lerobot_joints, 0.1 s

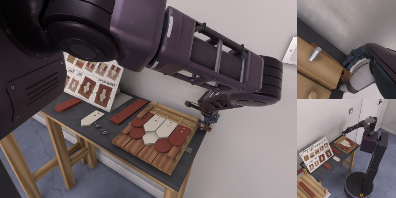R joints 46 66 -85 76 32 -30 77, 476 -454 12, 0 0 -100, 89 -45 0, 33, tips 12 16 105, 20 62 106, 5 62 105, -8 33 56, -18 32 50. Torso joints 767. Base. Camera -153 -272 475, 86 11 -50, 16 -98 6
{"j1.pos": 46.2, "j2.pos": 66.5, "j3.pos": -84.9, "j4.pos": 75.9, "j5.pos": 32.0, "j6.pos": -30.3, "j7.pos": 77.0, "grip.pos": 41, "thumb_x.pos": 12.5, "thumb_y.pos": 16.4, "thumb_z.pos": 104.6, "index_x.pos": 20.0, "index_y.pos": 61.8, "index_z.pos": 105.8, "middle_x.pos": 5.3, "middle_y.pos": 62.2, "middle_z.pos": 105.4, "ring_x.pos": -8.3, "ring_y.pos": 33.5, "ring_z.pos": 55.7, "little_x.pos": -17.9, "little_y.pos": 32.5, "little_z.pos": 49.9, "t1.pos": 767.0, "forward.pos": 0.0, "left.pos": 0.0, "turn_left.pos": 0.0}

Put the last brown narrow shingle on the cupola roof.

{"j1.pos": 46.0, "j2.pos": 66.2, "j3.pos": -84.9, "j4.pos": 75.4, "j5.pos": 32.0, "j6.pos": -30.0, "j7.pos": 77.0, "grip.pos": 41, "thumb_x.pos": 12.6, "thumb_y.pos": 16.5, "thumb_z.pos": 104.6, "index_x.pos": 20.0, "index_y.pos": 61.8, "index_z.pos": 104.8, "middle_x.pos": 5.3, "middle_y.pos": 62.1, "middle_z.pos": 105.4, "ring_x.pos": -8.4, "ring_y.pos": 33.4, "ring_z.pos": 55.8, "little_x.pos": -17.4, "little_y.pos": 32.6, "little_z.pos": 49.3, "t1.pos": 766.9, "forward.pos": 0.0, "left.pos": 0.0, "turn_left.pos": 0.0}
